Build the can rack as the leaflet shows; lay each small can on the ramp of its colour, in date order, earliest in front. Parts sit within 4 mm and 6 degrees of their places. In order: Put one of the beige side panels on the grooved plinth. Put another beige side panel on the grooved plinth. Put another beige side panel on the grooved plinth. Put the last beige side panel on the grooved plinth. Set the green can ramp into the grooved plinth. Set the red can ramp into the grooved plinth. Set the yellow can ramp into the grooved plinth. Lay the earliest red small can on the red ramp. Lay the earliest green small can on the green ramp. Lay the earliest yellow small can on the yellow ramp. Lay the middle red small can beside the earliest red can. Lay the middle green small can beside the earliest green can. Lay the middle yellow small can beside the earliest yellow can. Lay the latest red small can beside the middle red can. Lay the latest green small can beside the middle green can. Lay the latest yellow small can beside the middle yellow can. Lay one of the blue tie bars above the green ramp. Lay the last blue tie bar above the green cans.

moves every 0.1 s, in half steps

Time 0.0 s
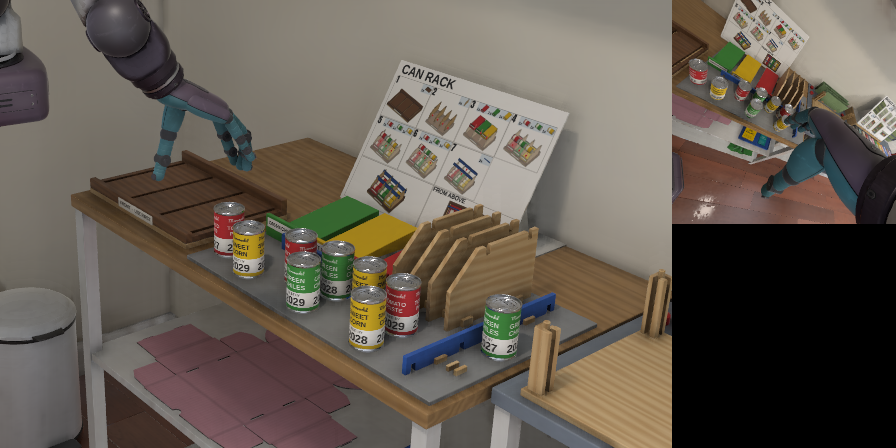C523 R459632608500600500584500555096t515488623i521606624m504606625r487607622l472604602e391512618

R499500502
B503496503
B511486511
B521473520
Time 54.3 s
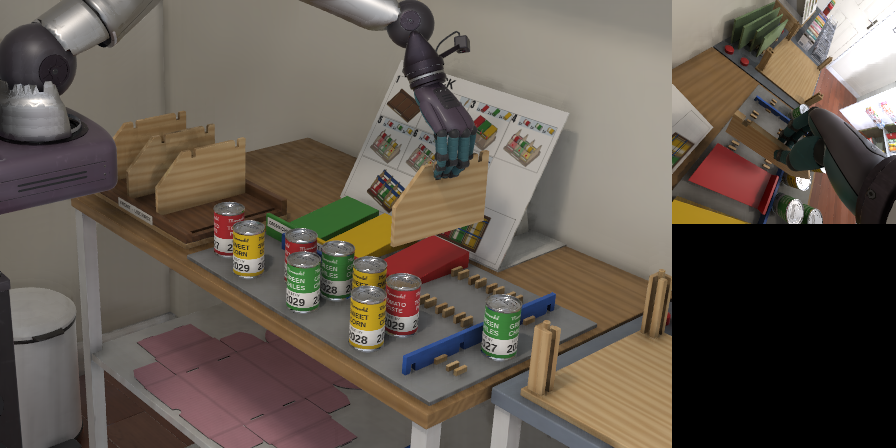C523 R550652675492599509566512426003t515538625i521556624m504556623r487555622l473567609e452572706

R422428541e419446536
R402460556498498499500
R390486561
R387496564
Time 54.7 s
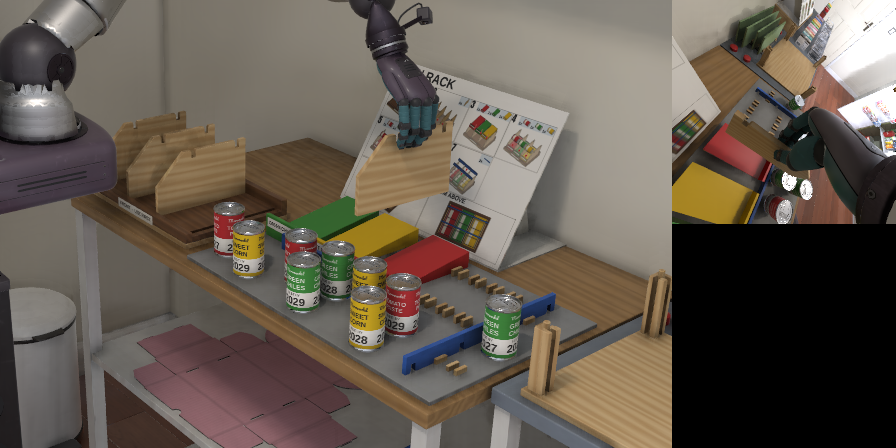C523 R534645685493599508566511426003t515538625i521556624m504556623r487555622l473567609e436562712

R386500562498498499500
R386500562
R386500562497498500500
R387500561
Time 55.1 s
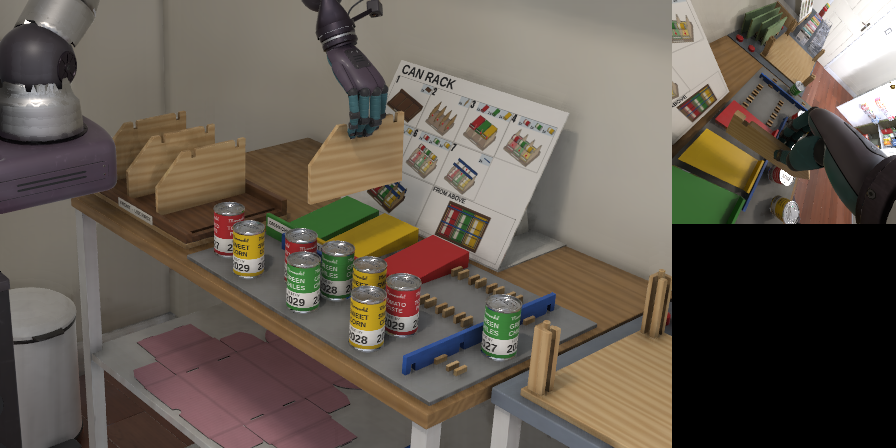C523 R514645696494600507567510427003t515538625i521556624m504556623r487555622l473567609e417557718

R387500564497498500500
R388500562
R387500564e387498511
R387500561500498500500e388502504
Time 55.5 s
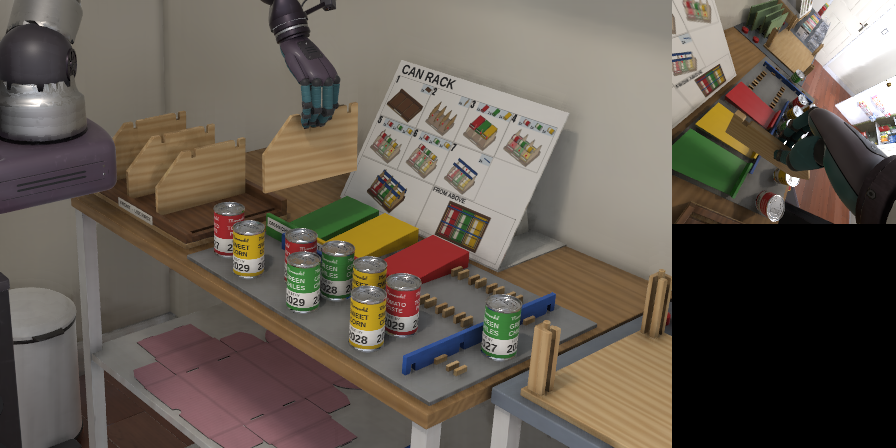C523 R495645707494600506568509427003t515538625i521556624m504556623r487555622l473567609e398556721

R387498561
R387498561498498499500
R388500562
R390506561497498500500
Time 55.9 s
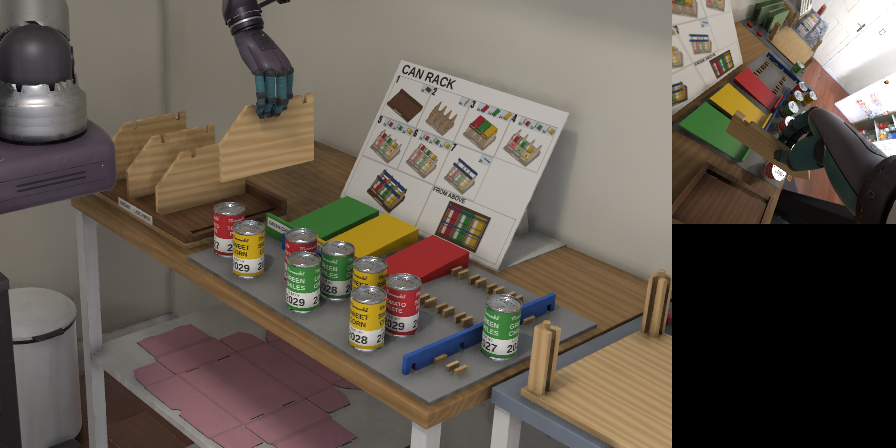C523 R475645719495600506569507428003t515538625i521556624m504556623r487555622l473567609e378556720

R401528554
R416554546499498502500
R445582530
R473596513
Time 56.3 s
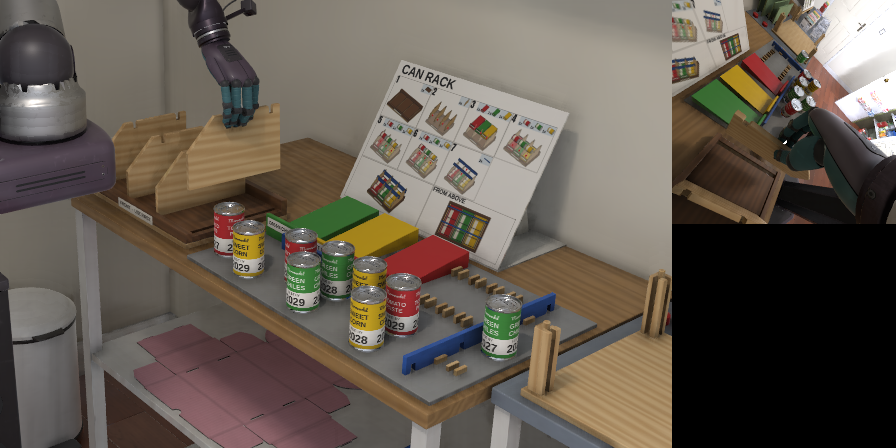C523 R461655726495600504569507428003t515538625i521556624m504556623r487555622l473567609e367561720

R492586501
R498566496
R498536496
R498516496
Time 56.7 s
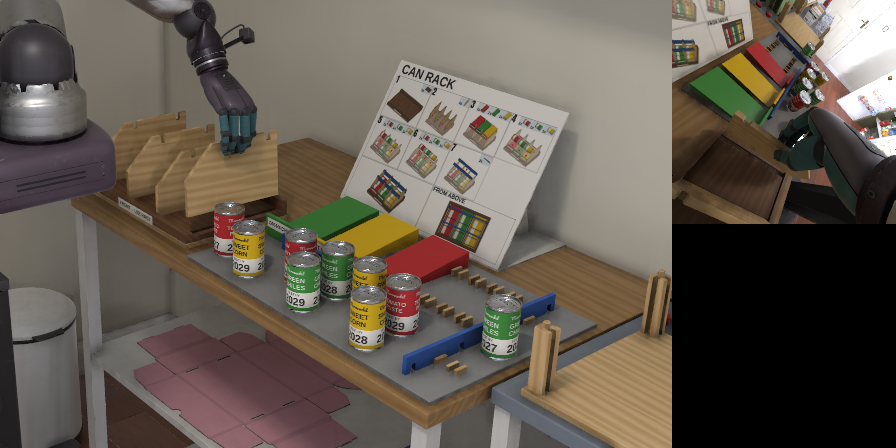C523 R461667726495600504569507428003t515538625i521556624m504556623r487555622l473567609e368567725

hold
hold
hold
hold
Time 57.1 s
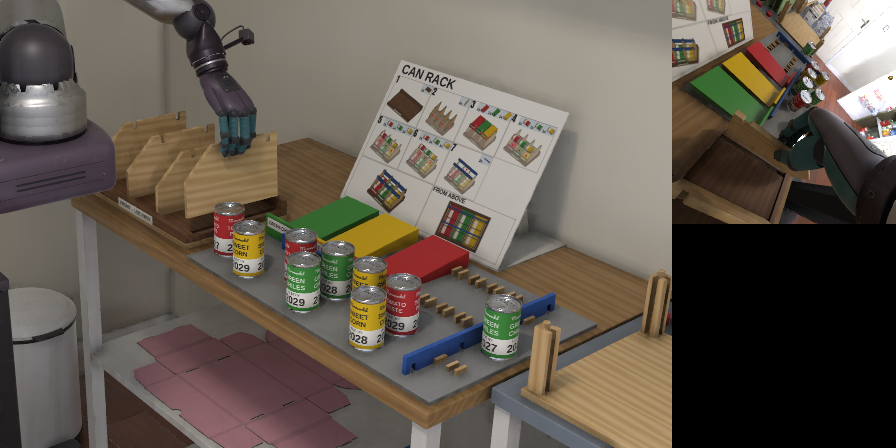C523 R461667726495600505569507428003t515538625i521556624m504556623r487555622l473567609e368567725

hold
R503498497
hold
hold
hold
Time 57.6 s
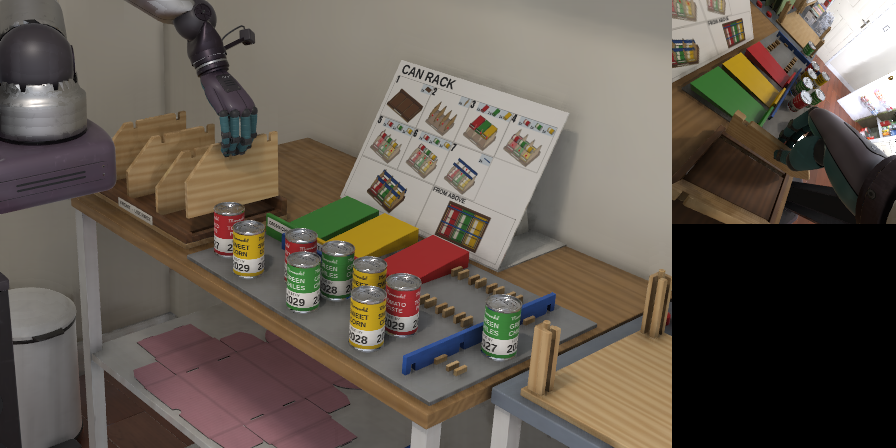C523 R461667727495600505569507428003t515538625i521556624m504556623r487555622l473567609e369567725

R503504500502498507500
R507512504504496514500
R507524504
R504530501502498507500
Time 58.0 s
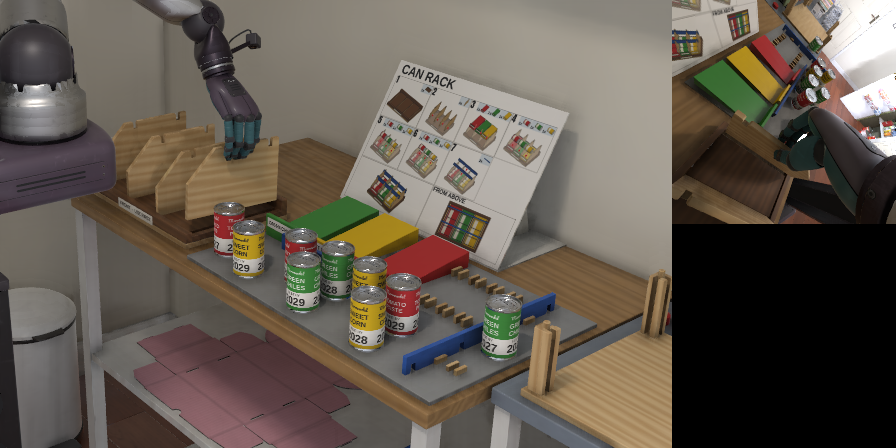C523 R462670727489599506570512430003t515538625i521556624m504556623r487555622l473567609e374566726

R501524498
R500510497
hold
hold
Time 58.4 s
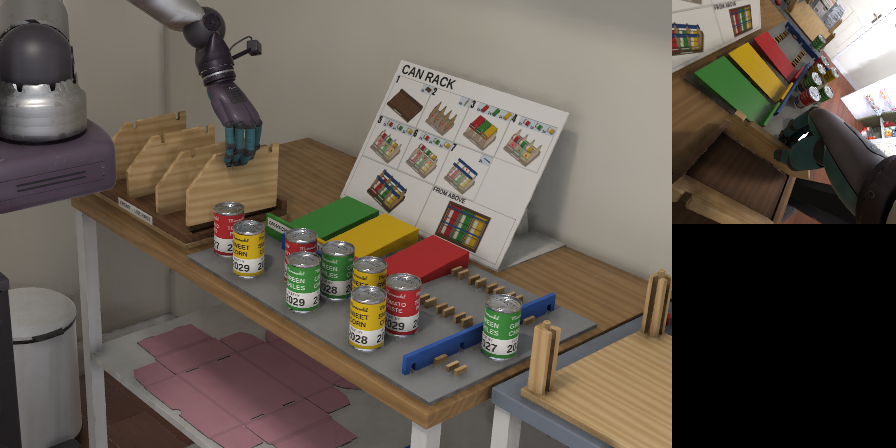C523 R462672727488599506570513430003t515538625i521556624m504556623r487555622l473567609e375567727

R501502498502500501500
R501506498
R503508500
R501508498
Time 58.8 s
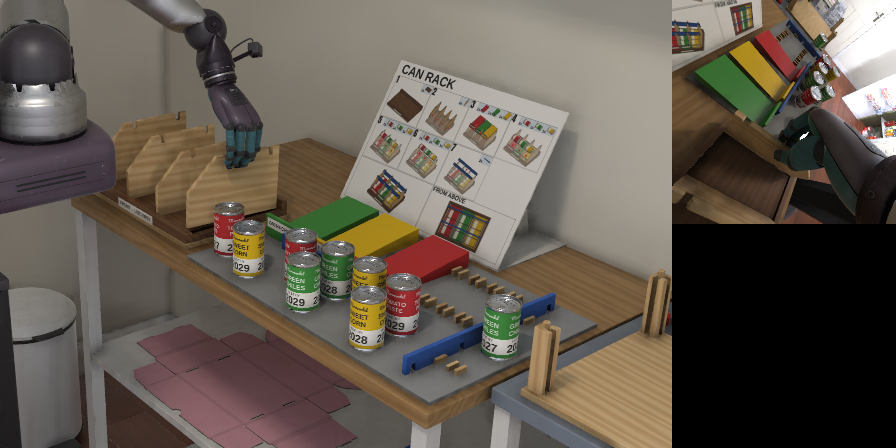C523 R462673728487599506570513430003t515538625i521556624m504556623r487555622l473567609e376568728

R501508498
R500510497
R500512497503500500500
R500514497504500498500
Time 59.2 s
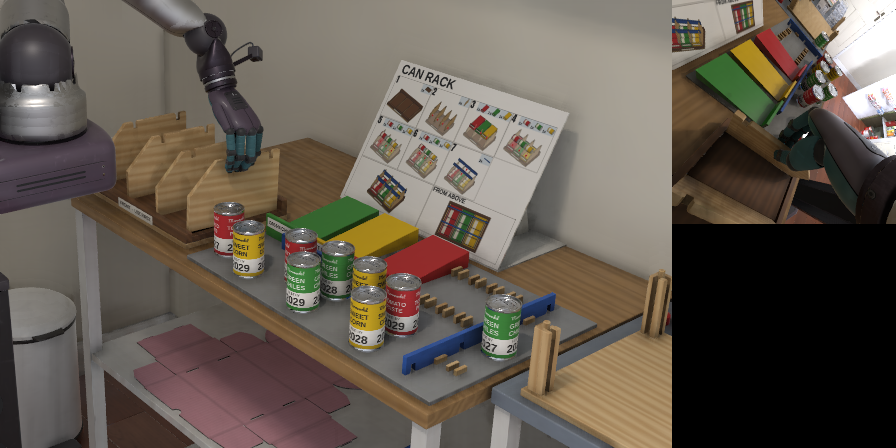C523 R462675728488599507570514430003t515538625i521556624m504555623r487555622l473567609e376569728

R497514495504500495500
R495512493505500494500
hold
R498502496503500497500
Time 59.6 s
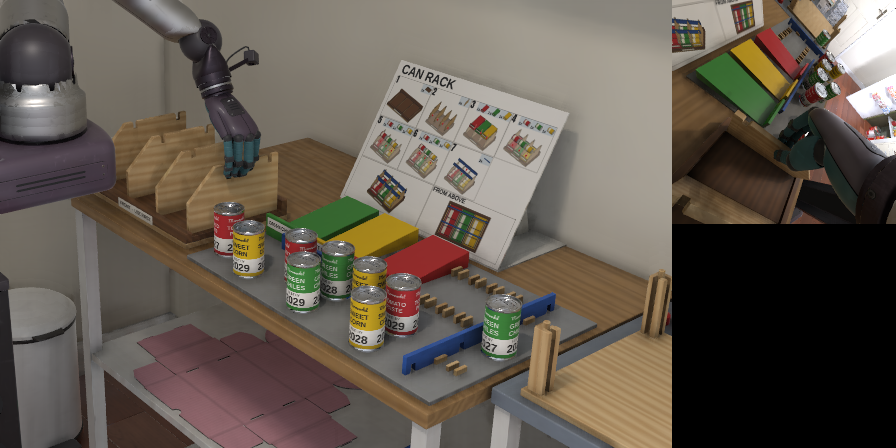C523 R462677727490599509570513430003t515538625i521556624m504555623r487555622l473567609e376569728

hold
hold
hold
Rt499503499i500495499m500497499r500501500
R501498498t499500500i500499500m500499500r500499500
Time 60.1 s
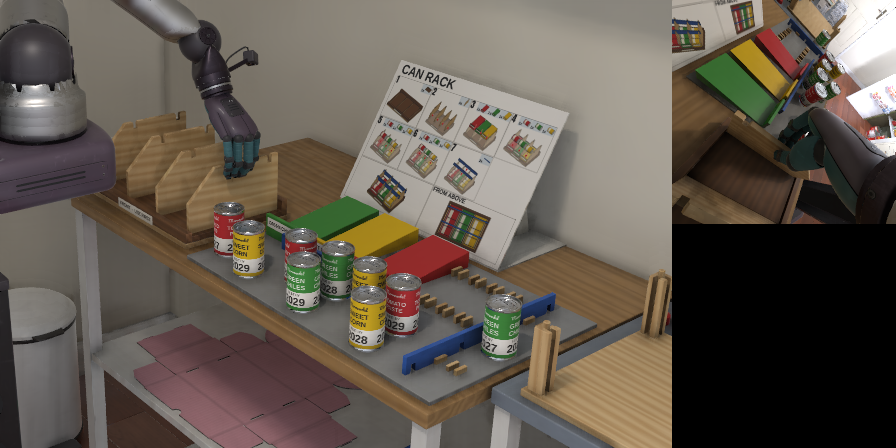C523 R462678727491599509570513430004t515537626i521556625m504555623r487555622l473567609e375569728

Rt500498500i500502500m500502500r500502500l500502500
R501494498t500497500i500505500m500505500r500504500l500505500
R500478497t501488499i500512500m500511501r499514501l499509500
R500460497500496500500i500512501m500511502r500512500l500506500
